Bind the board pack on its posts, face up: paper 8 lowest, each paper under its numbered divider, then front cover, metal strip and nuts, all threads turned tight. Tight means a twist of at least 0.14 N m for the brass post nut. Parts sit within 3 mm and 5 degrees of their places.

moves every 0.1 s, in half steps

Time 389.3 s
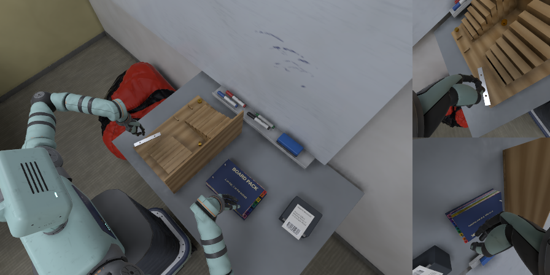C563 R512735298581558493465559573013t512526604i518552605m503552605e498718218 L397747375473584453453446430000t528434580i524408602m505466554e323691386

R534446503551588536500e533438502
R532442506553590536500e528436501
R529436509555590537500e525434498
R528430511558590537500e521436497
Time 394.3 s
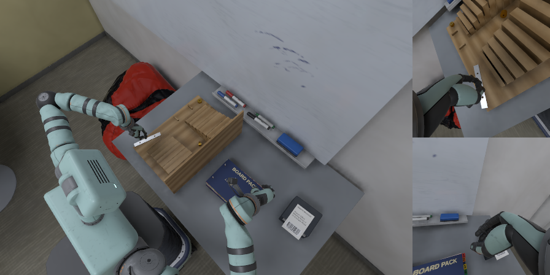C563 R531707305496587550600500508013t512526604i518552605m503552605e509691209 L397756375473584453453446430000t528434580i524408602m505466554e324695390

Lt499514513i497501501m500500501
Lt495536525i493502502m500499504
Lt491558524i491503502m500498506
Lt488561512i493503501m501499505
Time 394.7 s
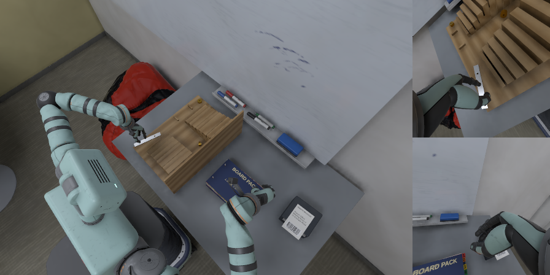C563 R531708305496587550600500508013t512526604i518552605m503552605e509691209 L397756375473584453453446430015t524465604i518409603m505465558e324695390

Lt489545500i495502501m500499504
Lm500499503
Lt497511497
hold
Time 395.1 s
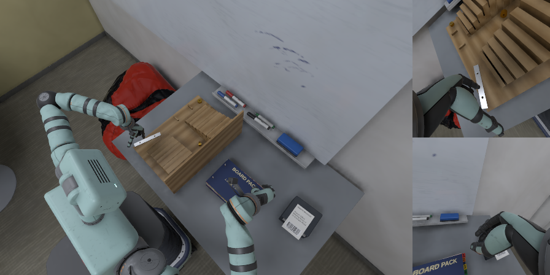C563 R531708305496587550600500508013t512526604i518552605m503552605e509691209 L397757375473584453453446430057t514508604i513412604m505464562e324695390

L500498500500500497500
L505498504502498494500
L516498512506498490500
L531498522510498482500e509504505
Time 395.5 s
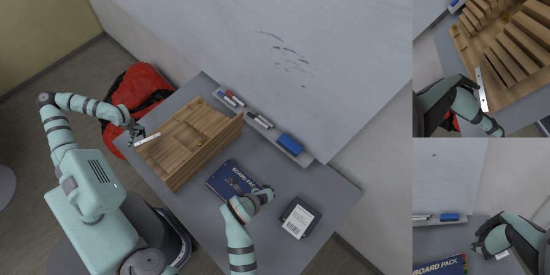C563 R531708305496587550600500508013t512526604i518552605m503552605e509691209 L399757377477586455452449428060t513511603i513412604m505464562e324695390

L546496532512498474500e509500505
L558492540516500466500e509498505
L567486548521504460500e512498505
L577478554525508453500e512498505
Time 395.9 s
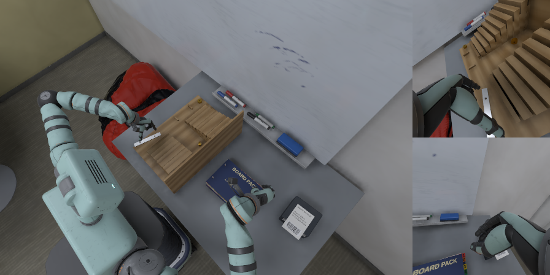C563 R531708305496587550600500508013t512526604i518552605m503552605e509690209 L412756386498594466442471424060t513511603i513412604m505464562e326694391

L583466554530514447500e510496504
L583454548535524445500e510492504
L578444536537534445500e513494503
L572438521540544448500e513490503
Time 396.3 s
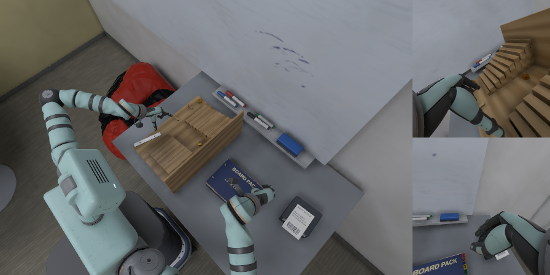C563 R531708305495587550600500508013t512526604i518552605m503552605e509690209 L430748397527595483428509431060t513511603i513412604m505464562e328692392

L560442502542554455500e514492505
L544452480544564462500e513490503
L524466463543572469500e511486502
L504486453540576482500e513492503
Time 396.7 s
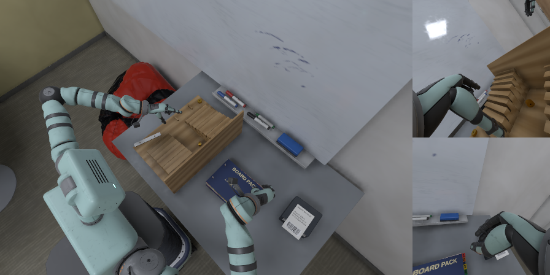C563 R531708305495587550600500508013t512526604i518552605m503552605e509690209 L443737395554584494416553484060t513511603i513413604m505464562e330689392

L481506449539578495500e511488502
L458526450536576505500
L441542459532574515500
L426550472530568524500
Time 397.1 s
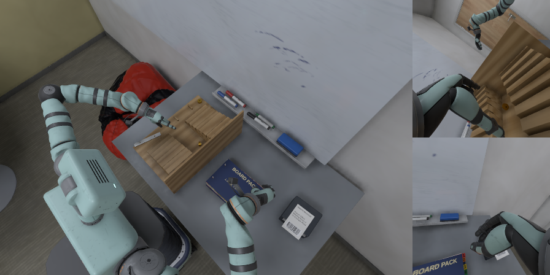C563 R531708305496587550600500508013t512526604i518552605m503552605e509690209 L435742384547588488424547546060t513511603i513413604m505464562e331687392

L416552487526560531500e508484499
L412548497522552535500e513484501
L415542506519544536500e514488502
L422532514516536533500e511492502
